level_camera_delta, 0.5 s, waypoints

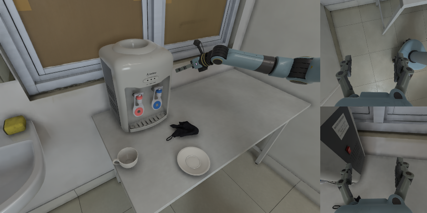R 143 390 854, -54 56 62, 75 0 66, 104. L -119 517 -107, -11 91 41, 95 -3 31, 104. Camera 669, 1 62 79, 100 -2 0

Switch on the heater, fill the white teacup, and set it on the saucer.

R500508500 L499509500
